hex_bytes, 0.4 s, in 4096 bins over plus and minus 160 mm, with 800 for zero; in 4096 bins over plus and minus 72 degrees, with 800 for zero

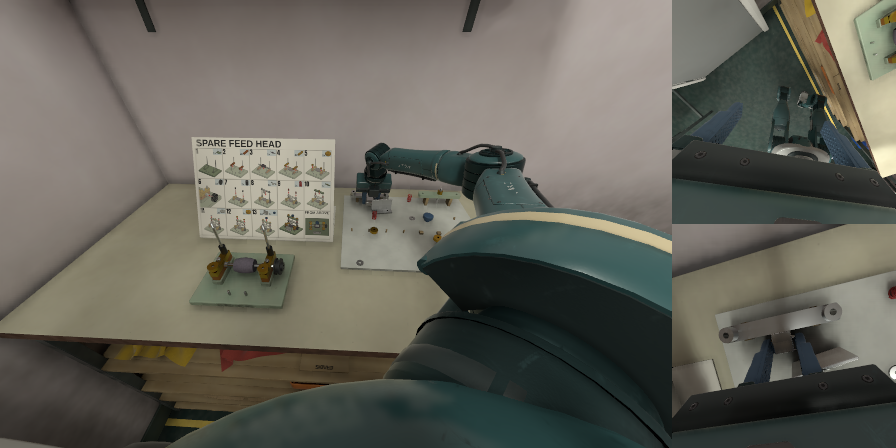R 124 459 682, 1 94 34, 100 1 -6, 32. L -316 166 1, 0 100 0, 74 0 67, 110. Base. Head -42 40. Camera 1330, 0 64 77, 100 0 0

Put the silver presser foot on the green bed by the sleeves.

827800794800800800FF3800800800800800800000800800800800800
